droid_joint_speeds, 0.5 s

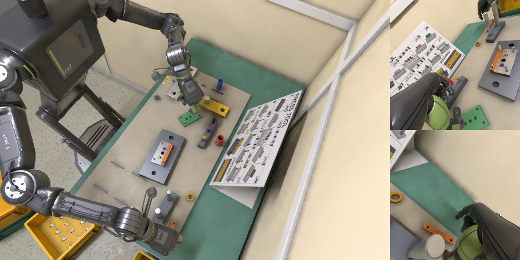R joints 66 42 -67 59 66 -50 12, 662 -340 68, -1 1 -100, 100 9 -1, 49, tips 15 4 123, 15 93 125, 6 44 74, -10 40 66, -21 39 60. L joints 53 38 -52 112 47 -80 32, 497 110 140, 0 0 -100, -89 45 0, 14, tips 17 -26 107, 17 -68 108, 7 -43 74, -10 -40 66, -21 -39 60. Torso joints 475. Base. Camera 719 -380 972, -16 44 -88, 89 46 7

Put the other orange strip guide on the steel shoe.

[-0.07, -0.04, 0.05, -0.12, 0.13, 0.08, -0.17, 0.81, 0.005, 0.038, -0.029, 0.004, -0.040, -0.033, 0.000, 0.000, 0.000, 0.000, 0.000, 0.000, 0.000, 0.000, 0.000, 0.00, 0.00, 0.00, 0.00, 0.00, 0.00, 0.00, 0.85, 0.000, 0.000, 0.000, 0.000, 0.000, 0.000, 0.000, 0.000, 0.000, 0.000, 0.000, 0.000, 0.000, 0.000, 0.000, 0.000, 0.000, 0.000, 0.000]
